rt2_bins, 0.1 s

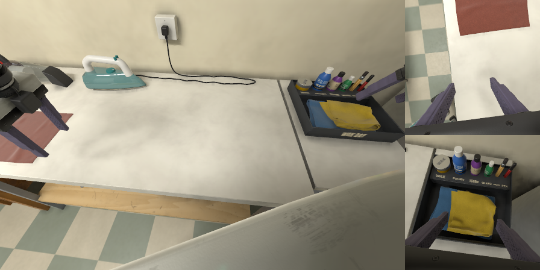R 351 -686 151, 39 -17 -91, -40 -92 0, 110. L 510 300 120, 5 13 -99, 93 -36 0, 80. Base. Head -17 52. Camera 141 -22 467, 58 -18 -79, -30 -95 0

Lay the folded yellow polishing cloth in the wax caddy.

1 128 128 128 128 128 128 37 128 128 128 128 128 128 96 128 128 128 128 128
